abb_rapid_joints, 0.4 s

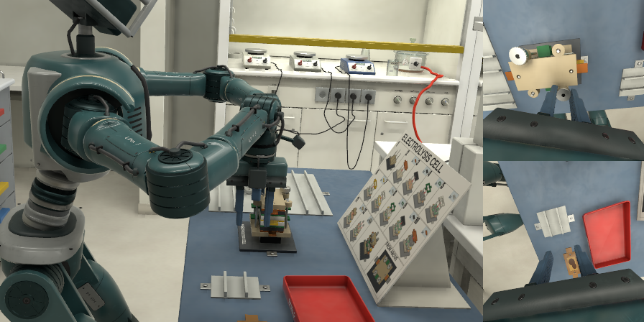R joints 83 66 -74 127 94 -99 -22, 355 -258 171, 0 0 -100, 99 -13 0, 42. L joints 88 16 -89 97 -91 91 -126, 419 5 127, 0 1 -100, -45 -89 0, 24. Torso joints 386. Base. Camera 128 -1343 619, 17 94 -29, 99 -16 5
T_ROB_R: MoveAbsJ [82.8,66.3,-73.9,126.5,93.6,-99.4,-22.2], vmax, fine, tool0;
T_ROB_R: g_MoveTo 41.7;
T_ROB_L: MoveAbsJ [88.2,16.3,-89.0,97.2,-91.4,91.1,-125.9], vmax, fine, tool0;
T_ROB_L: g_MoveTo 24.2;
Set_torso [386.1];
Set_base [0.0,0.0,0.0];

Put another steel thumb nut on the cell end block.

T_ROB_R: MoveAbsJ [82.8,66.2,-73.9,126.4,93.6,-99.5,-22.3], vmax, fine, tool0;
T_ROB_L: MoveAbsJ [88.6,16.0,-89.6,96.7,-90.9,90.6,-168.2], vmax, fine, tool0;
T_ROB_L: g_MoveTo 0.1;
